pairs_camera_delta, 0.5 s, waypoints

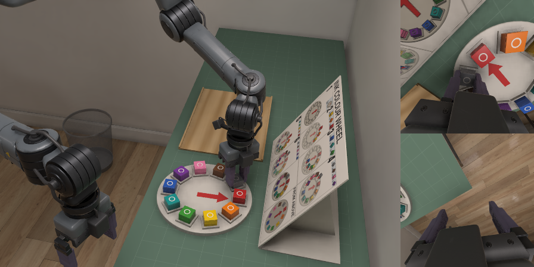R -211 225 823, -2 79 61, -53 51 -68, 94. L 98 121 1158, -2 79 61, -90 25 -36, 31. Base. Camera 1641, 2 -79 -61

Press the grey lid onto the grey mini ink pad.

R: position x=+0 y=+0 z=+0 | L: position x=+1 y=-5 z=-3 rotation rx=+0.1 ry=+0.0 rz=-0.1 grip=-11 | base forward=+0 left=+0 turn_left=+0.0
